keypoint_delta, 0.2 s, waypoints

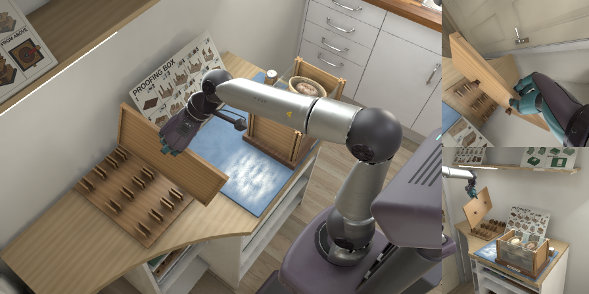R -129 870 622, -33 83 45, -52 24 -82, 0, tips 17 42 124, 21 58 122, 3 56 120, -10 40 66, -22 39 60. Base. Camera 1283, -1 82 57, 100 1 0

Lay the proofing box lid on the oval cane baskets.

R561484522476486507480488505t502525488i499488494m501492495r500500500l500500500 B500500500
